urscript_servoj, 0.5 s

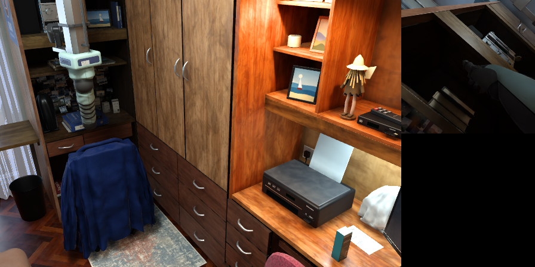R joints 31 24 126 -20 -36 13, 567 -210 546, 92 -28 -26, 28 2 96, 0, tips 65 96 79, 24 80 105, 5 84 111, -14 78 105, -33 68 91. Torso joints 305. Base. Camera -1758 1056 1146, 57 -70 -43, -77 -63 0
servoj([0.5327, 0.4275, 2.2013, -0.3522, -0.6362, 0.2270])
rq_move(255)
set_thumb([0.065, 0.096, 0.079])
set_index([0.024, 0.080, 0.105])
set_middle([0.005, 0.084, 0.111])
set_ring([-0.014, 0.078, 0.105])
set_little([-0.033, 0.068, 0.091])
set_torso([0.305])
set_base([0.000, 0.000, 0.0000])

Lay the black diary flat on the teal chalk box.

servoj([0.5353, 0.4280, 2.2024, -0.3554, -0.6377, 0.2299])
rq_move(146)
set_thumb([0.061, 0.029, 0.118])
set_index([0.026, 0.101, 0.124])
set_middle([0.005, 0.094, 0.120])
set_ring([-0.014, 0.090, 0.116])
set_little([-0.035, 0.078, 0.101])
set_base([0.000, 0.000, -0.0001])
